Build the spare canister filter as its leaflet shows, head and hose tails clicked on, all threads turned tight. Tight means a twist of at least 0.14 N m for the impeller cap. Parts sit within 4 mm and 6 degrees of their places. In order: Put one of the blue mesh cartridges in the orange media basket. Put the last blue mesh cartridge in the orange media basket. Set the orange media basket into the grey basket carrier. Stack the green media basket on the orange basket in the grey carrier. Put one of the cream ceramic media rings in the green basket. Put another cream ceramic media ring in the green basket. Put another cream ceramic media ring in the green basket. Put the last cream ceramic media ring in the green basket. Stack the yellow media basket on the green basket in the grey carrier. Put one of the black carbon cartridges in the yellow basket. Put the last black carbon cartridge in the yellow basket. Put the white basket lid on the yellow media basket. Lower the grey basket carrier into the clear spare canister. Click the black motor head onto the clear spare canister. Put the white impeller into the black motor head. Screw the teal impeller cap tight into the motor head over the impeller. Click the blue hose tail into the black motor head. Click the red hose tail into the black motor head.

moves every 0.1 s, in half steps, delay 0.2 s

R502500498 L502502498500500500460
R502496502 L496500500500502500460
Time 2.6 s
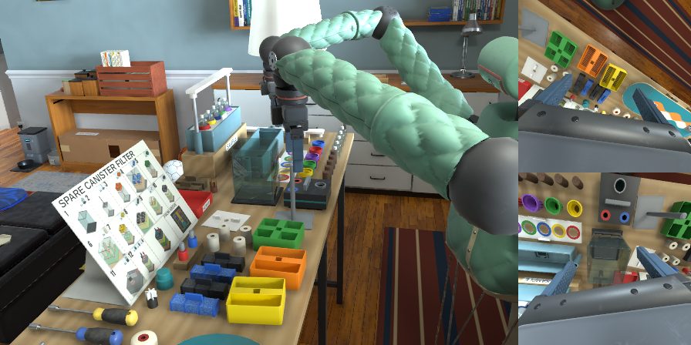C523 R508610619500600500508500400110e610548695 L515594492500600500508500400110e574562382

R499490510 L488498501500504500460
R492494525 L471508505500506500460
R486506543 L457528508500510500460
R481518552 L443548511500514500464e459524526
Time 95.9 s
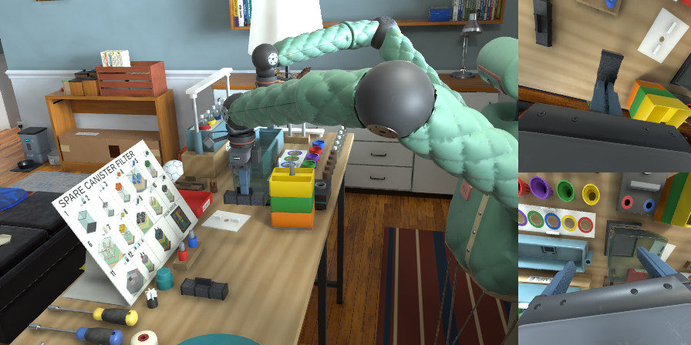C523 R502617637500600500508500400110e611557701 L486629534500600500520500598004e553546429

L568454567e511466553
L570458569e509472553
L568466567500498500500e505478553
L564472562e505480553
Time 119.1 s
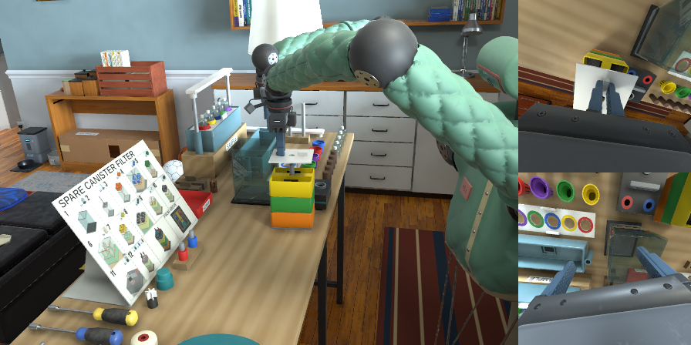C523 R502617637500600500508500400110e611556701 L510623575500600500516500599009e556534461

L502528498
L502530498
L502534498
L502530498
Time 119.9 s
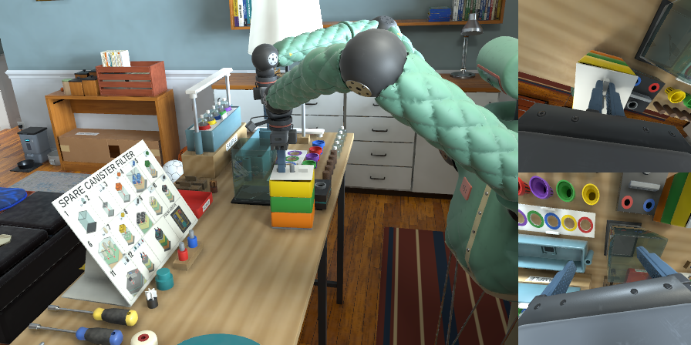C523 R502617637500600500508500400110e611556701 L510635575500600500515500599009e552538462

L502500498500498500500
hold
R502500498500500500460 L502502498500500500512
R502500498500500500460
R502500496500500500460
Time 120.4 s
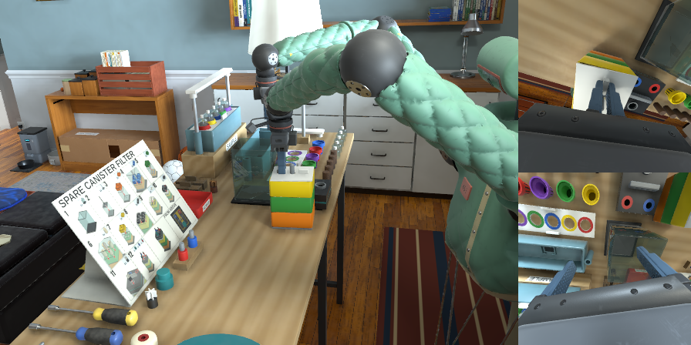C523 R502617637500600500508500400110e611556701 L510636575500600500514500599009e552539463

R504500496500500500460
R504500498500500500460
R502498498500500500469
hold
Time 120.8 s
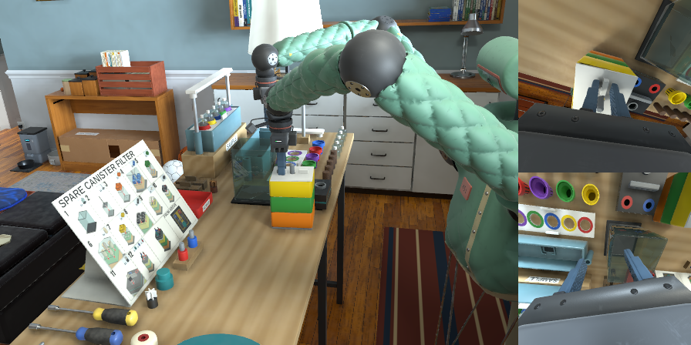C523 R502617636500600500508500400057e611556701 L510636575500600500514500599021e552539463

hold
R504500496 L502496498
R507490487502502502500 L502482498
R511478471 L505464494
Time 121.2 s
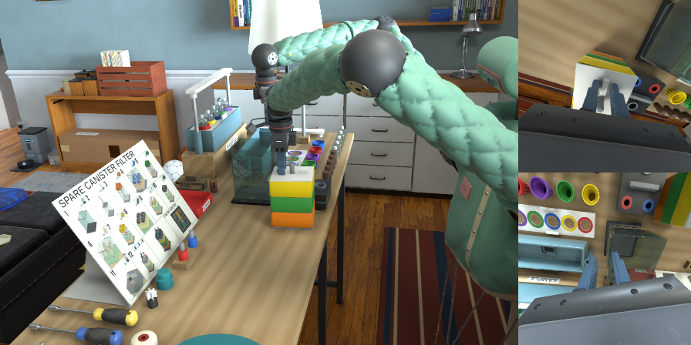C523 R502617636500600500508500400026e611556700 L510636575500600500514500599021e552539463

R515476443500506500500 L506446474e513484485
R522480420500510500500 L505436452
R527488402500510500500 L505442426
R528494396500510500500 L505452406
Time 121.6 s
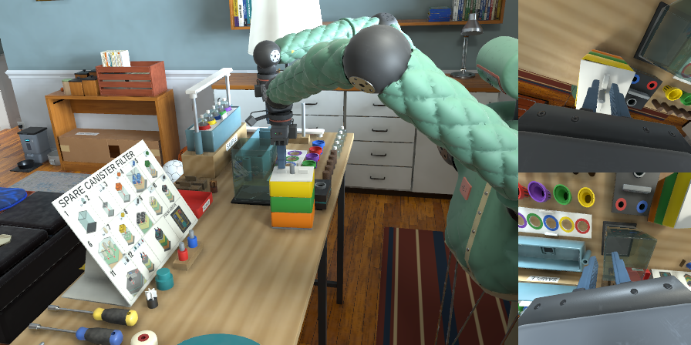C523 R503614630500600500505500400026e610552698 L510629573500600500514500599021e555536460

R526500396500512500500 L505464400
R528504396498512500500 L506472398e527496422
R528510398498510500500 L508480398e529498422
R529514400500510500500 L510482396e528506418
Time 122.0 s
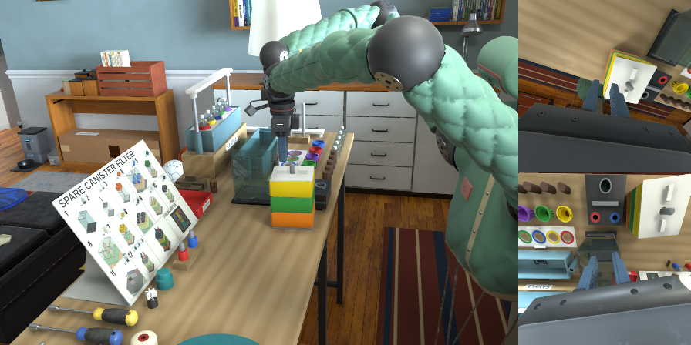C523 R509612608500600501497501400026e606541688 L511618555500600500514500599021e561532442

R527518404500510500500e444486459 L508486392e528510414
R525522410498508500500e432516479 L506490390e528514416
R519526431e437526488 L504496394e530518418
R515528451500502500500e451514483 L506498394e532522419
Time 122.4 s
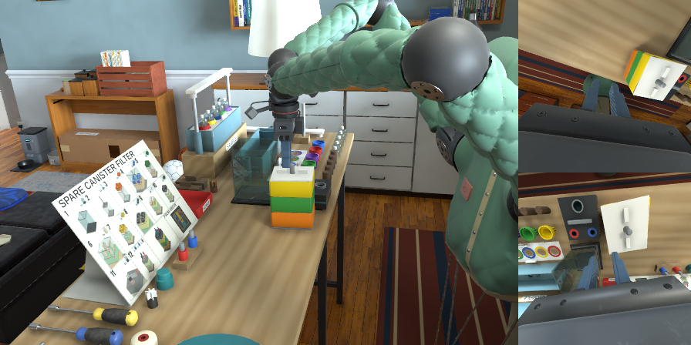C523 R515615586500600501489501401026e598533677 L512613532500600500514500599021e570531422

R511524469 L508498390e536526415
R505514484 L510502390e536528421
R505508494 L508506390e535532423
R504504498 L506510394e535534427
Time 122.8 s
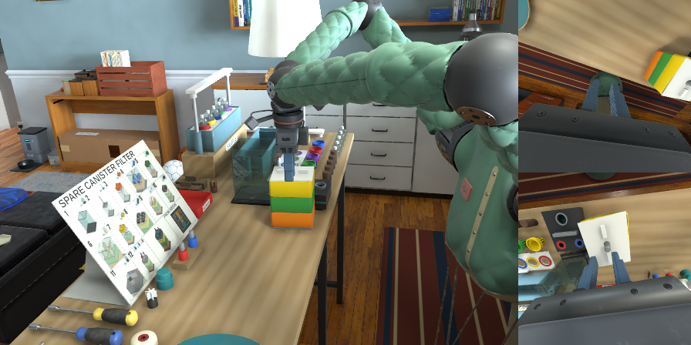C523 R517620575500600501486501401026e590536674 L513613508500600500514500599021e579535402

L505516402e532534435
L504522410e530536441
L505526426e521534452
L505528444e511528467
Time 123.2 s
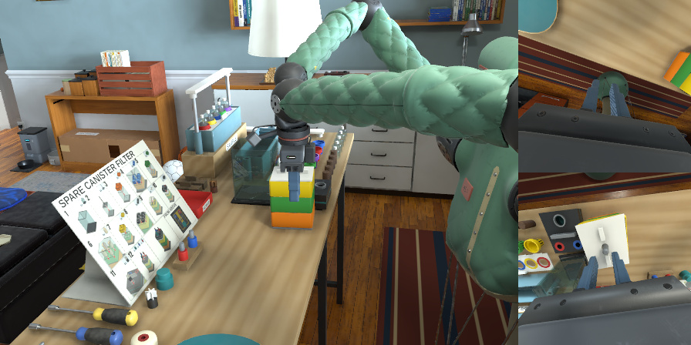C523 R518621574500600501486501401026e589536674 L514615485500600500514500599021e589542384

L505524470e501516486
L503518488
L502510498
hold
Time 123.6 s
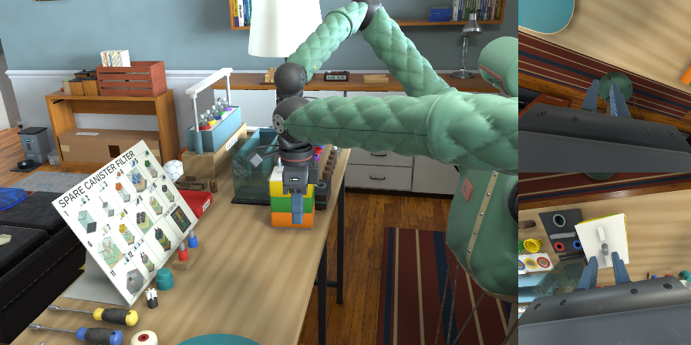C523 R518621574500600501486501401026e589536674 L515620472500600500514500599021e594548375

hold
hold
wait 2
R502502500
R502502502 L502502502
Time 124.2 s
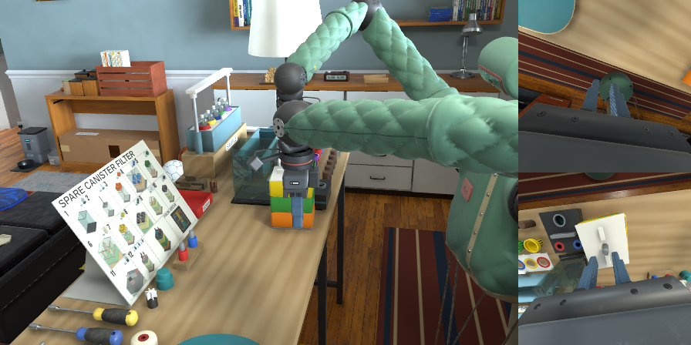C523 R518621574500600501486501401026e589536674 L515621472500600500514500599021e594548375

hold
hold
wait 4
R500514498
R500530498498502500500
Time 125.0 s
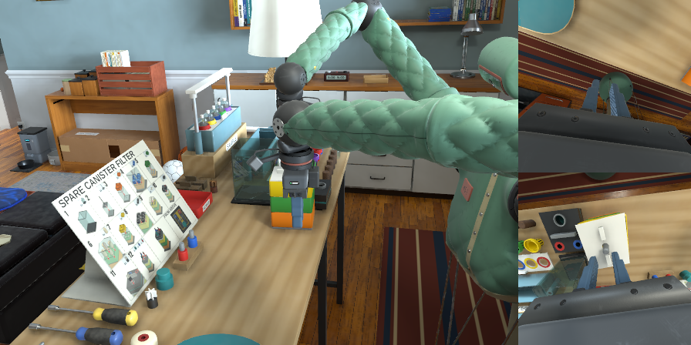C523 R517622574500600501486501401026e589536674 L515621472500600500514500599021e594548375

R500542498
R502546498
R502542500
R502534500e472524503
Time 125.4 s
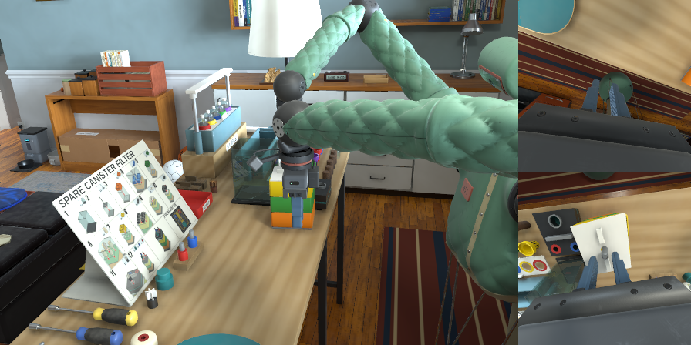C523 R517628574500600500486500401026e587538674 L515621472500600500514500599021e594548375

R504522500e469534509
R502516500e475528510
R502508500e482516502
hold
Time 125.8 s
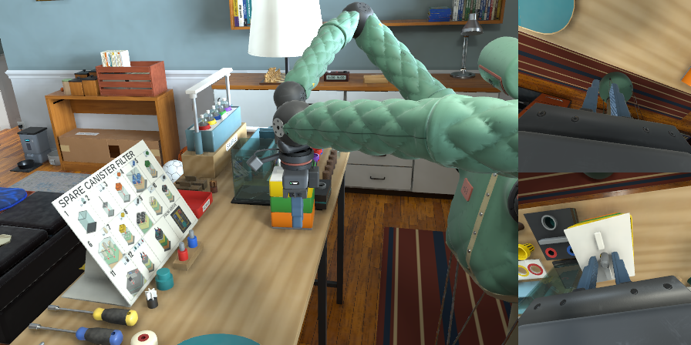C523 R517635574500600500485500401026e583542675 L515621472500600500514500599021e594548375

hold
hold
hold
hold
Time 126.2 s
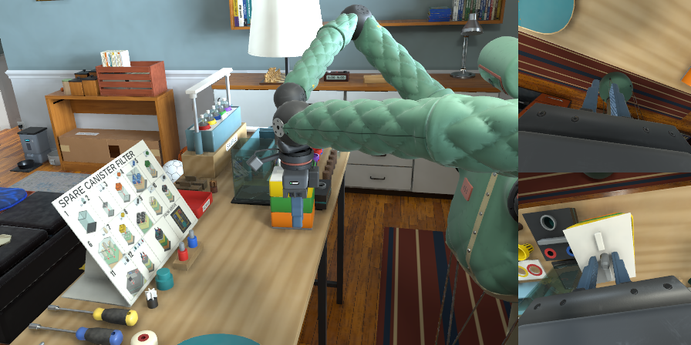C523 R517635574500600500485500401026e582544676 L515621472500600500514500599021e594548375

R502502500500500500474
hold
hold
hold
R502490500
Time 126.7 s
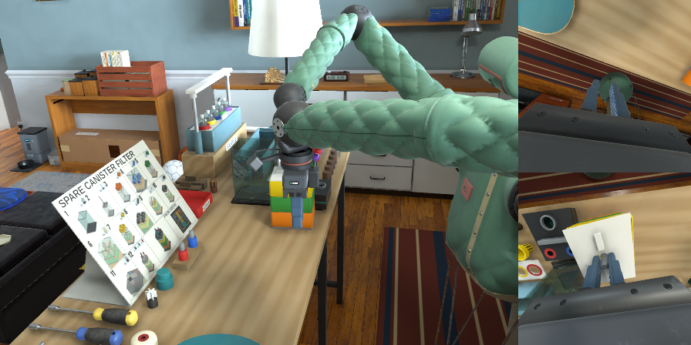C523 R517635574500600500485500401013e582544676 L515621472500600500514500599021e594548375

R502474500
R502446500
R504422498
R504400498
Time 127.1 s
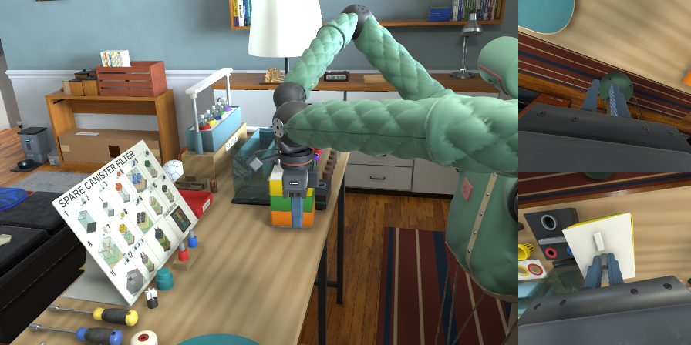C523 R517634574500600500485500401013e583544676 L514622472500600500514500599021e594548375

R502390500
R497390506
R491392513
R484394525500502502500e514490499
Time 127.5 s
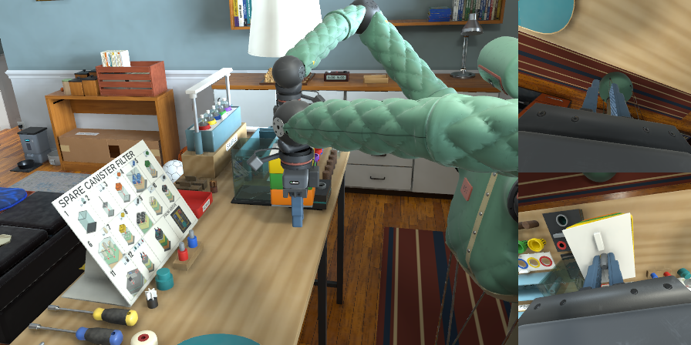C523 R517614574501600500486500401013e589539676 L515621473500600500514500599021e594548375

R479400536
R473410550500504502500
R468418561500504502500
R461432569500506502500
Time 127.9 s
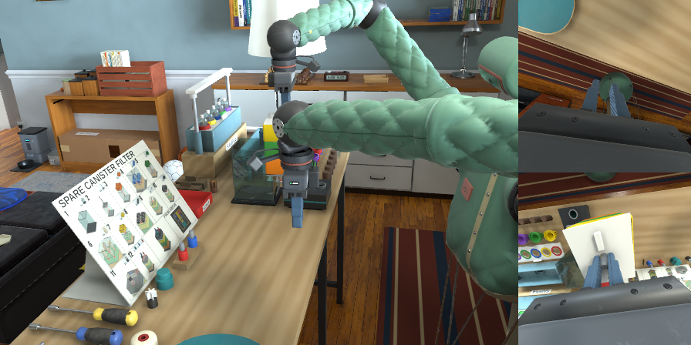C523 R514592579501600500485500401013e595536677 L515621472500600500514500599021e594548375

R455446576500506502500
R450460584500506502500
R450474588498506500500
R452490586498506500500
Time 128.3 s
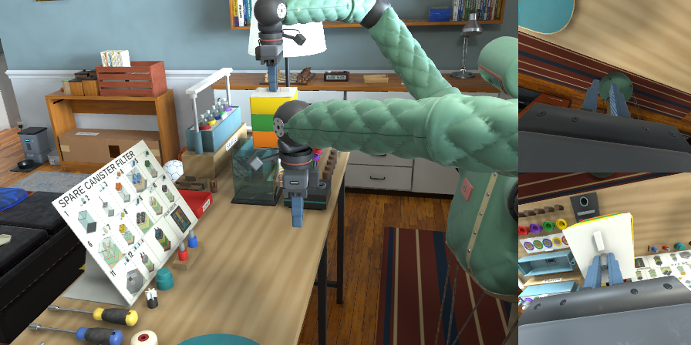C523 R505577594500600500481500402013e598537680 L515621473500600500514500599021e594548375

R454506582500506500500
R462520567
R473528548e477526510
R486528525
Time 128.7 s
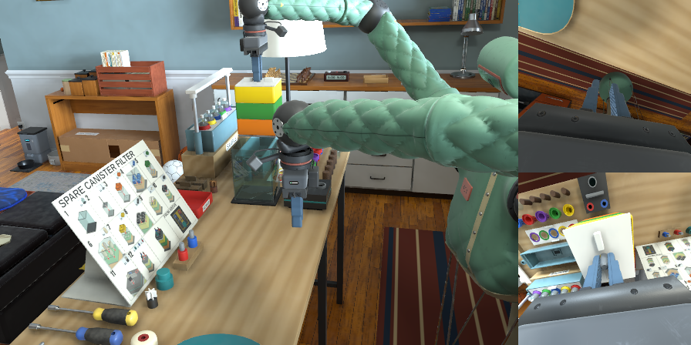C523 R494575613500600500477500403013e598541684 L514621473500600500514500599021e594548375

R495522512
R500512502
hold
hold
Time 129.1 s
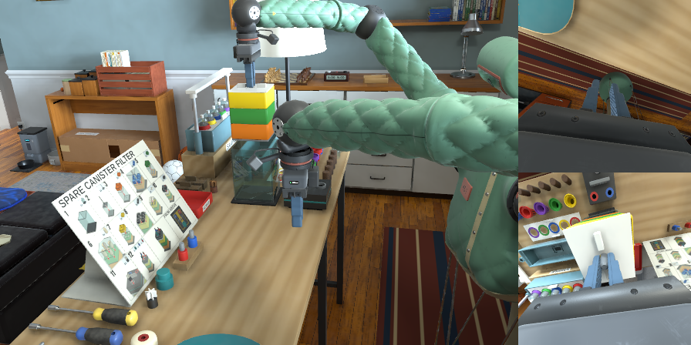C523 R489582621500600500476500403013e597546687 L514621473500600500514500599021e594548375

hold
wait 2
R504496496
R505494494
hold
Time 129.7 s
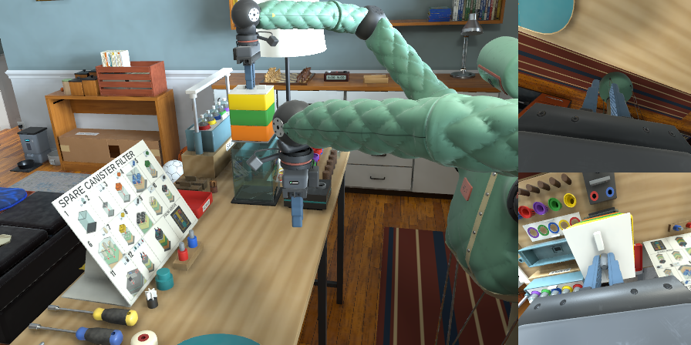C523 R489582621500600500476500403013e596546687 L515621473500600500514500599021e594548375

hold
hold
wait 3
R502510498
R502524496500502502500
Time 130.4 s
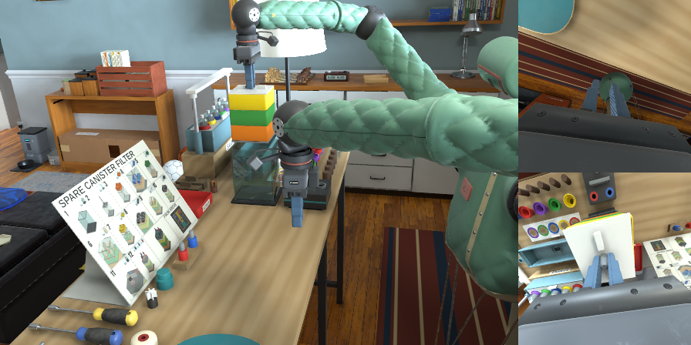C523 R489582621500600500476500403013e596546687 L515621473500600500514500599021e594548375

R502528498
R504522498
R504520498
R504524498
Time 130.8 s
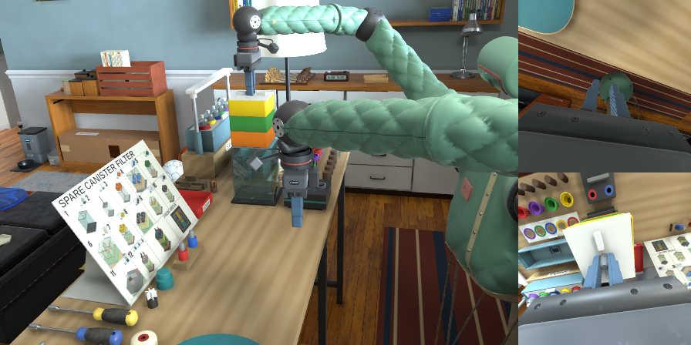C523 R489588620499600500476499403013e596548688 L515621473500600500514500599021e594548375

R500530500500500496500
R496534502
hold
hold
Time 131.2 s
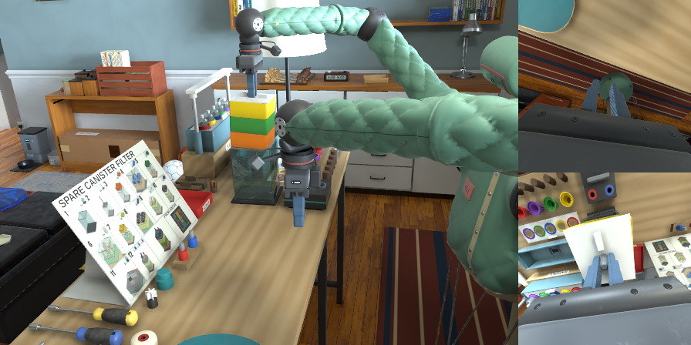C523 R490589620498600500476500403013e596548689 L515621472500600500514500599021e594548375

hold
R504514500
R509496495
R509506495
